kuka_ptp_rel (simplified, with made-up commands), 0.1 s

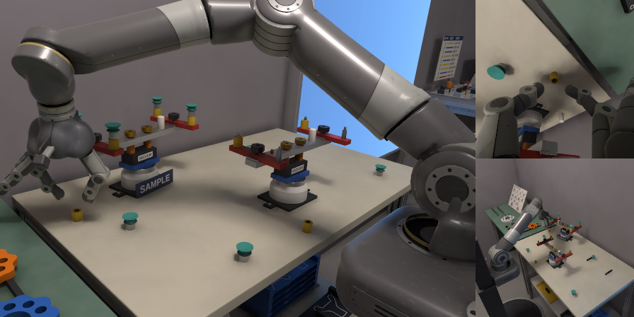R joints -5 54 55 73 -86 91 -6, 658 336 74, 20 -15 -97, 73 68 5, 37, tips 0 -31 176, 30 125 157, 0 29 178, -30 124 157. Torso joints 680. Base. Camera -74 634 428, 64 -68 -34, -71 -70 6

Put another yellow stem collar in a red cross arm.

PTP_REL {A1 0.04, A2 0.59, A3 -0.32, A4 0.22, A5 -0.08, A6 -0.86, A7 0.56}
GRIP(36.8)
